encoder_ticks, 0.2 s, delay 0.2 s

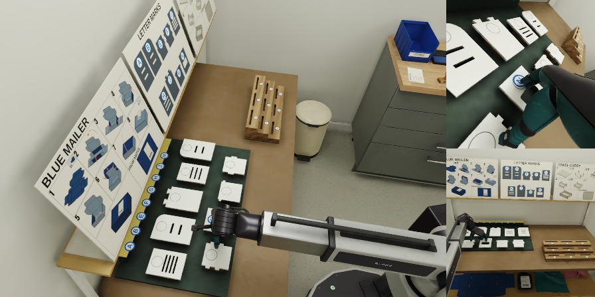R joints 19 92 161 -30 -85 82, 662 -300 58, 5 11 -99, -16 -98 -12, 93, tips 15 -10 122, 24 103 119, 6 105 123, -9 31 78, -18 32 71. Torso joints 546. Base. Camera 774 271 1139, -14 -65 -75, -98 18 3
2266,3096,161,1712,1076,2977,93,15,-10,122,24,103,119,6,105,123,-9,31,78,-18,32,71,546,0,0,2048

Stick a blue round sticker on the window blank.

2251,3076,229,1657,912,2889,93,15,-10,122,24,103,119,5,105,123,-9,31,78,-18,32,71,546,0,0,2048
